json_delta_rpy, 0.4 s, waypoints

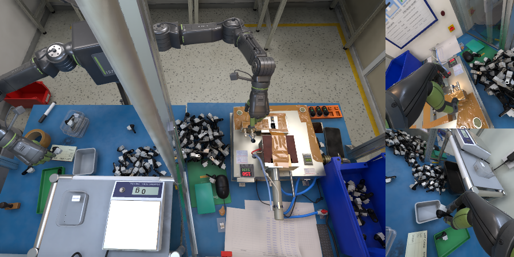R 433 -315 204, -11 4 -99, 75 66 -6, 0, tips 16 38 124, 17 55 126, 6 45 65, -10 42 58, -22 41 52. L 483 487 210, -2 -9 -100, -98 17 0, 40, tips 16 -9 116, 15 -85 117, 7 -43 74, -10 -40 66, -21 -39 59. Base. Camera 829 193 1014, -41 7 -91, 24 97 -3

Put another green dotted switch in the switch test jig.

{"right": {"position": {"x": -1.1, "y": 95.3, "z": 25.0}, "rotation": {"roll": 8.2, "pitch": 2.3, "yaw": -27.1}, "thumb": {"thumb_x": 1.4, "thumb_y": 7.1, "thumb_z": -2.1}, "index": {"index_x": 1.0, "index_y": -8.5, "index_z": -2.7}, "middle": {"middle_x": 0.0, "middle_y": 0.1, "middle_z": 0.0}, "ring": {"ring_x": -0.1, "ring_y": -0.2, "ring_z": 0.0}, "little": {"little_x": 0.6, "little_y": -0.8, "little_z": 0.8}}, "left": {"position": {"x": 0.2, "y": 0.1, "z": 0.0}, "thumb": {"thumb_x": -0.1, "thumb_y": 0.2, "thumb_z": -0.1}, "index": {"index_x": 0.0, "index_y": 0.5, "index_z": 0.3}, "middle": {"middle_x": 0.0, "middle_y": -0.4, "middle_z": -0.7}, "ring": {"ring_x": 0.0, "ring_y": 0.0, "ring_z": -0.1}, "little": {"little_x": 0.2, "little_y": 0.1, "little_z": 0.0}}, "base": {"forward": 0.0, "left": 0.1, "turn_left": 0.0}}
